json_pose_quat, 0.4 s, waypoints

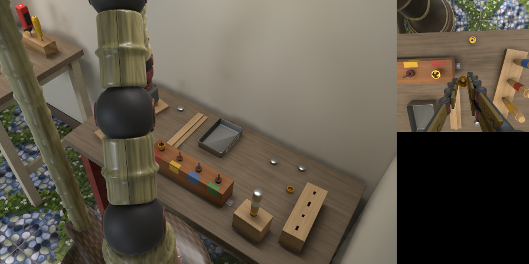R 342 446 954, 0 1 -100, -25 97 1, 20. Camera -124 -368 1871, 46 53 -72, 76 -65 1
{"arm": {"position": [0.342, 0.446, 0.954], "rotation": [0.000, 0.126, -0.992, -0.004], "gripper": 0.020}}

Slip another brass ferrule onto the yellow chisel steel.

{"arm": {"position": [0.369, 0.298, 0.974], "rotation": [0.002, 0.126, -0.992, 0.000], "gripper": 0.000}}
